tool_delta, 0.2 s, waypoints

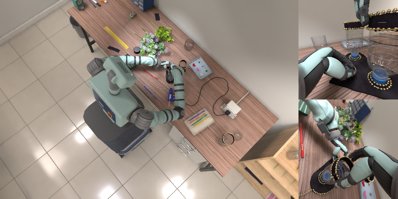R 200 1617 790, 1 100 0, -9 0 100, 63, tips 12 1 105, 18 77 105, 3 76 105. L 199 1728 857, 52 70 -48, -79 19 -58, 4, tips 12 -31 104, 17 -48 106, 4 -47 105. Base. Camera 1753, 1 95 32, 100 -1 0

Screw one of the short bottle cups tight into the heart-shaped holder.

R500500501499501551485t502512500i500490500m500495499 L498501502500500500501t500500500i500500500m499498501 B500500500
